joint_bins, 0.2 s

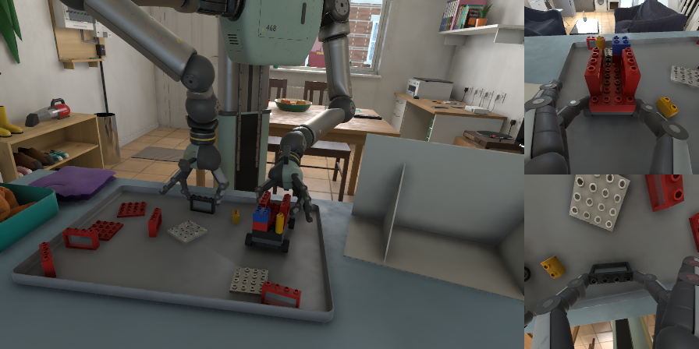R joints 81 73 -122 124 -57 -23 -89, 313 -359 45, -1 -1 -100, -73 -68 2, 58, tips 0 -40 145, 23 99 133, 0 36 147, -23 101 130. L joints 16 9 -76 88 19 -27 107, 452 -221 48, 63 -65 -43, -74 -67 -7, 58, tips 0 40 145, 23 -77 145, 0 -36 146, -23 -78 145. Torso joints 787. Base. Camera 984 -638 410, -76 52 -38, 54 84 6

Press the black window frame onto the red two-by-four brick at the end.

129 128 129 129 126 129 130 85 128 138 124 128 123 131 128 117 120 128 125 130 128 128 128 128 128 128 128 87 128 128 128 128 128 128 128 128 128 128 128 128 128 128 128 128
